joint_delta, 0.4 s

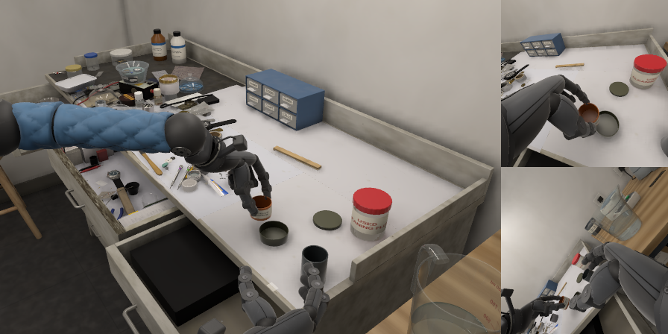R joints 41 8 -73 112 -40 -67 161, 501 118 116, 54 84 0, 84 -53 -13, 72, tips 17 2 124, 28 91 125, 6 90 124, -17 91 121. L joints 86 63 -84 102 53 -57 91, 633 332 68, 18 -38 -91, -84 -55 6, 25, tips 16 -16 124, 26 -70 125, 6 -45 63, -13 -42 57. Torso joints 280. Camera 207 -216 567, 51 68 -52, 80 -60 -1

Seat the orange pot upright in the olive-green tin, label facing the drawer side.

R500500500500500500500501t500500500i500500500m500500500r500500500 L502489503440642585257485t502489498i499511498m500500500r500501500
